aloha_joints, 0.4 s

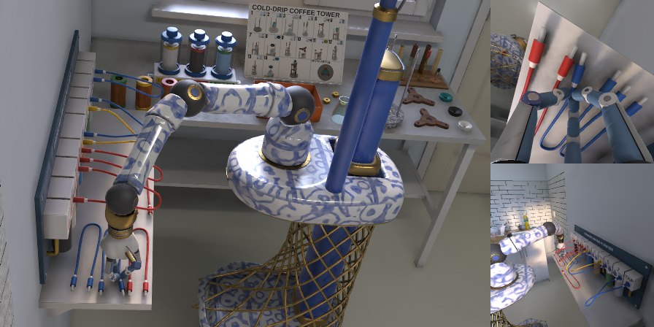R joints -13 75 52 65 -58 64 69, 527 365 13, 0 0 -100, 100 -4 0, 2, tips 0 -12 144, 7 5 143, -4 5 143. Torso joints 564. Base. Camera 508 1518 1253, -17 -79 -59, -98 11 14
[-0.233, 1.314, 0.907, 1.142, -1.015, 1.121, 1.200, 0.01, 0.000, -0.012, 0.144, 0.007, 0.005, 0.143, -0.004, 0.005, 0.143, 0.564, 0.000, 0.000, 0.000]

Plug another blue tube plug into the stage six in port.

[-0.238, 1.195, 0.968, 1.115, -0.946, 1.255, 1.187, 0.01, 0.000, 0.003, 0.136, -0.010, -0.006, 0.131, 0.010, -0.006, 0.131, 0.563, 0.000, 0.000, 0.000]
